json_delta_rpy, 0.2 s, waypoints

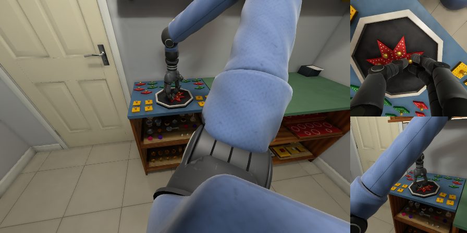R 449 -766 825, 1 0 -100, 35 94 1, 1, tips 0 -12 177, 15 15 179, -15 9 177. Base. Head -64 39. Camera 90 -84 1271, 34 -69 -63, -90 -44 0

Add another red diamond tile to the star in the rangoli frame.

{"arm": {"position": {"x": 0.1, "y": 0.0, "z": -0.2}, "grip": 0.05, "thumb": {"thumb_x": 0.0, "thumb_y": -3.7, "thumb_z": 0.0}, "index": {"index_x": 0.0, "index_y": 2.7, "index_z": 0.1}, "middle": {"middle_x": 0.0, "middle_y": 3.6, "middle_z": 0.0}}}
